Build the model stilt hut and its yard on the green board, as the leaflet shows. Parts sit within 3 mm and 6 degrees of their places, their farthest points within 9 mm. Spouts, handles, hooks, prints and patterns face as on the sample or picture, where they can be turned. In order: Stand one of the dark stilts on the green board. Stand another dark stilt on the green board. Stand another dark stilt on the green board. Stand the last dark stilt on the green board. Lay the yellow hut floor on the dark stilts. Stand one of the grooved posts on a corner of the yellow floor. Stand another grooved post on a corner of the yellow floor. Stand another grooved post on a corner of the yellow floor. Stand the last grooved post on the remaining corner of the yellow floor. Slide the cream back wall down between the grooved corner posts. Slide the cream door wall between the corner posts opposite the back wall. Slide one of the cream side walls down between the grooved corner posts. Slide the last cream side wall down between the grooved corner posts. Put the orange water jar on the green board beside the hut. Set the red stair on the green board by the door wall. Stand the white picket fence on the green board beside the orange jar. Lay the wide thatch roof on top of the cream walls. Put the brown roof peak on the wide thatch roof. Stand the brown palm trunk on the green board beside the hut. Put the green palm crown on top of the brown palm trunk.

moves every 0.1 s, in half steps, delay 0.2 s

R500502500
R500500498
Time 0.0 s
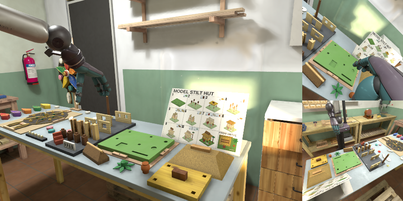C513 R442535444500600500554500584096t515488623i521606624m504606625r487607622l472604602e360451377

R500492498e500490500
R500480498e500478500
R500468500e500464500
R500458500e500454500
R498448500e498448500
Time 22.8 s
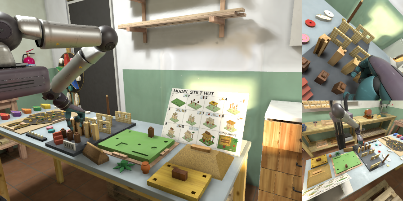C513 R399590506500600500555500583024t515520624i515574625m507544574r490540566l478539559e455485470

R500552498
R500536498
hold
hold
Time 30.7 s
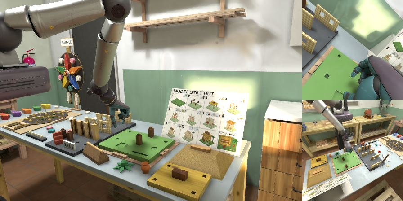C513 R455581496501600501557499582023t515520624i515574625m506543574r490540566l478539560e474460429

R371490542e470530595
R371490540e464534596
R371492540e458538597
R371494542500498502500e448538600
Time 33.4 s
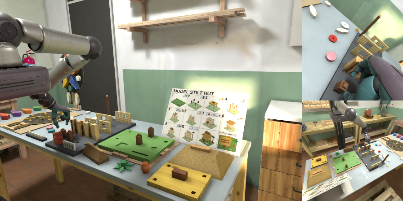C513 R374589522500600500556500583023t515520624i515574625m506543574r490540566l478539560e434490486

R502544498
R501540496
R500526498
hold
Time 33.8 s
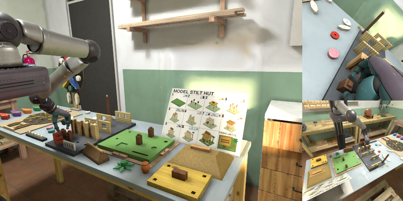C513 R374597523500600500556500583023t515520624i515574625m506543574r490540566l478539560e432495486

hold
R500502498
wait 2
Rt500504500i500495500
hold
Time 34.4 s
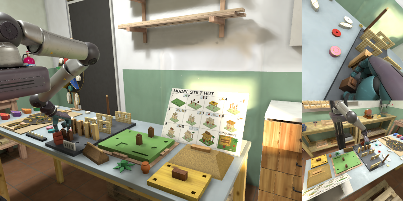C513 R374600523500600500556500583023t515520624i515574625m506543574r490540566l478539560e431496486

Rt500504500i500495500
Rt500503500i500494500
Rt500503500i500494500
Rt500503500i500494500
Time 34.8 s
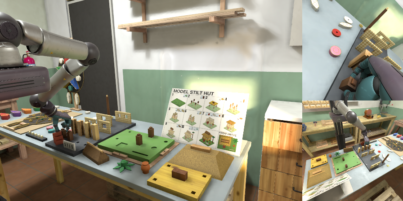C513 R374600523500600500556500583017t515524624i515569626m506543574r490540566l478539560e431496486

Rt500504500i500494500
Rt500504500i501494500
Rt500502500i501496499
Rt500508498i501491497m500500499r500501498l501500498
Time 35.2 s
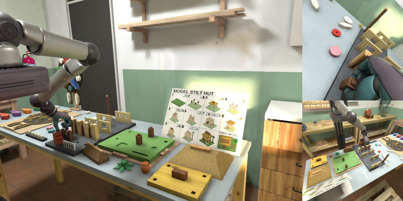C513 R374600523500600500556500583011t515527624i515562626m506543574r490540566l478539560e431496486

Rt501515495i502485494m500500497r500500497l501500497
Rt501517495i502484494r500500497
R500494498t502518495i503483494m500500497r500500497l501500497
R500478498m500500497r500500497e508492497
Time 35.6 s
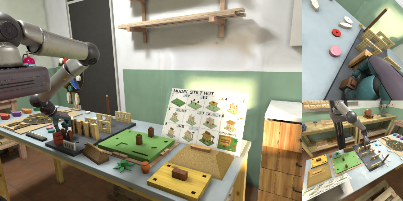C513 R374600523500600500556500583009t515528624i516561625m506543572r490540564l479539558e431496486

R502454498m500500497r500500497l501500498
R506430499m500500497r500500497l500500498
R518408501
R536394501m500500497r500501497l500500498e549422479
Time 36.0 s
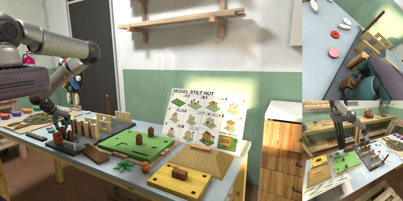C513 R374595522500600500556500583009t515528624i516561625m506544569r490540560l479539555e432495486

R560394502
R587406502m500500497l500501498
R606428505
R620450505m500501498r499501499l500501499e582432423
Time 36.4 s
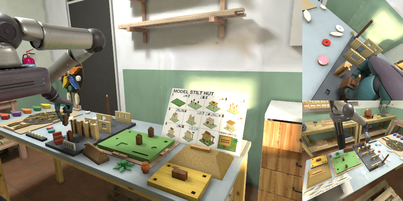C513 R381578523500600500556500583009t515528624i516561625m506544565r490540557l479539553e440482483

R628470506e579448416
R635486505e573458413
R636500507r500502499l500501499e562466418
R636508507e551472424
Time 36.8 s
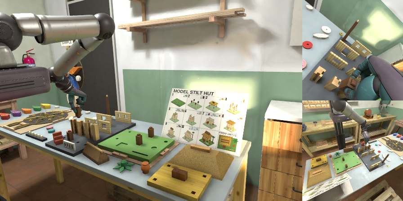C513 R404569525500600500556500583009t515528624i516561625m506545563r490541556l478540552e456468468

R634516507e544480430
R633520505e540488433
R632526507e535496438
R632530507e528500447
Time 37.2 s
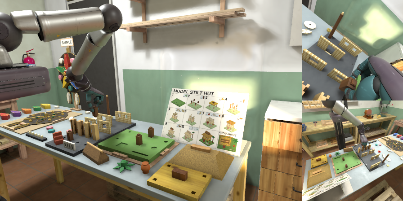C513 R427571526500600500556500583009t515528624i516561625m506545563r490543556l478541551e464464455

R630536506e522506457
R628544506e519516466
R620556505e518534472
R608572505500498500500e515552482
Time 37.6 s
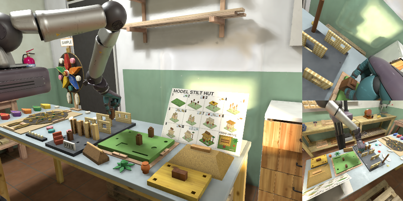C513 R446576528499600500556500583009t515528624i516561625m506545563r490543556l478541551e468464449

R585578502
R554572502
R528556500
hold
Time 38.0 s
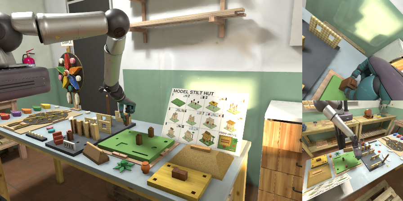C513 R464587529499600499555501584009t515528624i516561625m506545563r490543556l478541551e470471445

R502514498
hold
hold
hold
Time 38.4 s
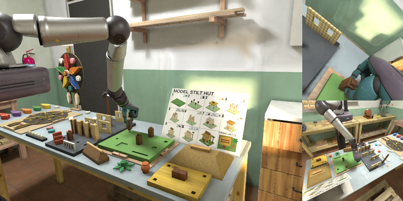C513 R466592529499600500555501584009t515528624i516561625m506545563r490543556l478541551e471477446

Rt503518494
Rt503522493i503480492
R498504500500504500500t505533486i506469485r500500501l500500501
R498510502500506500500t505536484i507465482
R498516502500506500500t504537483
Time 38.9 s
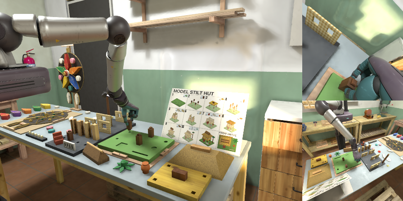C513 R466592529499600500555501583009t516529624i515561625m506545563r490543556l478541551e471477446

R500520500i507465481r500500499l501500500
R500522498
R500522498
R498524498
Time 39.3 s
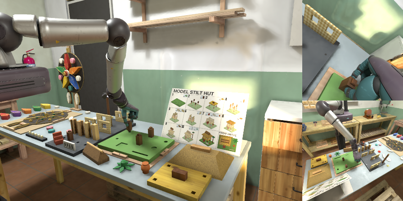C513 R466595529499600500557501582008t516530624i516561625m506545563r490543556l478541551e470480447

R498524498
R498520498
hold
hold
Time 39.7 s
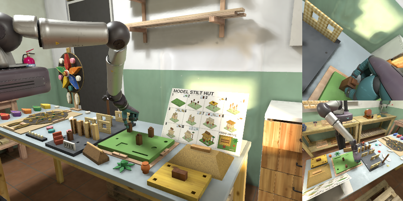C513 R466597529500600500558500582008t516530624i516561625m506545563r490543556l478541551e470482447

R498508498t504528489i505472487
R498502498t501510497i501490497e503506492
R498500498t500499500i500501500e503502492
Rt500497500i500503500e503504494
Rt500496500i500505500
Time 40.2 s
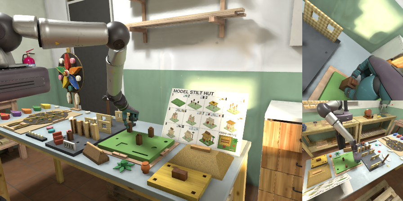C513 R466597529500600500557500582009t516529624i516561625m506545563r490543556l478542551e470481447

Rt500490500i500512500m500500502r500500503l500499501
Rt500493500m500499507r500499504l500498505
R500496500i500506500m500500507r500498507l500499504
R500480500t500500501m500500506r500499504l500499503
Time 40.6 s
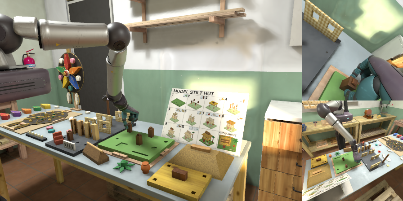C513 R466597529499600500557501582021t515521624i515570626m506544564r490543557l478541552e470482446

R498460500m500500505r500501503l500500502
R494442497500504500500t500501500r500500502
R484438496500512500500l501500502
R461444490500524500500m500500501r500500502e497468504
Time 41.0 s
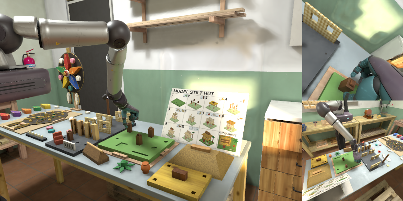C513 R466594529500600500557501582024t515520625i516574626m506544572r490541563l478540556e470479446

R435456487500536500500r500500502l500500502
R415468484500544500500r500499501l500500502
R407476483500548500500r500499501
R406480483500548500500
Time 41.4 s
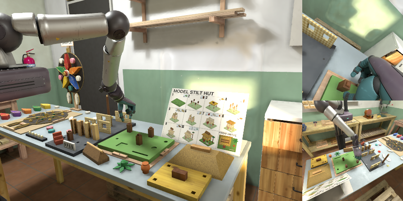C513 R459584528499600500569500573023t515520624i516574626m506544574r490541565l478540559e470473448

R406484481500548500500
R404486480498548500500e470528554
R404488480498548500500
R404488480498548500500
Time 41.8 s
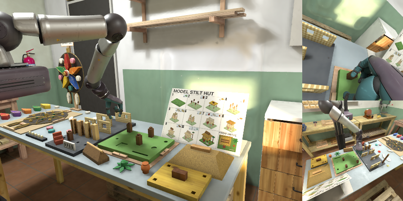C513 R446581525499600500585500553023t515520624i516574626m506544574r490540566l478539560e467474454

R404490480500550500500
R404490480500550500500
R404492480500550500500
R404494480498548500500
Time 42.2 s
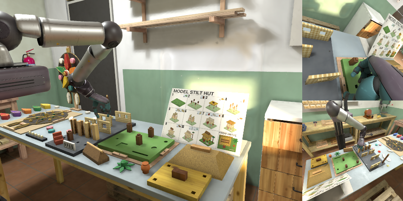C513 R429578522499600500596501527023t515520624i516574626m506544574r490540566l478539560e460480464

R404496480498548500500
R402500480498548500500e433532559
R404506480500548500500e424510564
R404514480500548500500e418494565
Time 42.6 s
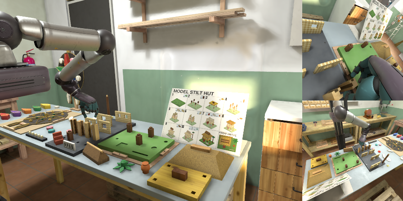C513 R413577519499600500600501499023t515520624i516574626m506544574r490540566l478539560e451486473

R407520483500548500500e412490562
R415536484500548500500e423514548
R425552485500548500500
R447564486500542502500
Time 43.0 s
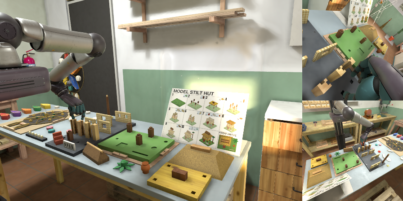C513 R397578516500600500596500471023t515520624i516574626m506544574r490540566l478539560e438487484

R469564492500534502500
R489564494
R498562498
R500558498500502500500
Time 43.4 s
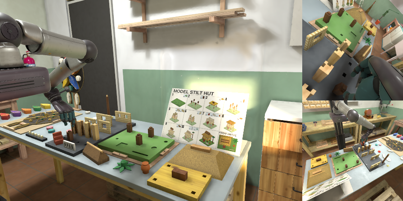C513 R387588514500600500585500448023t515520624i516574626m506544574r490540566l478539560e428494488

R500552498
R500536498
hold
hold
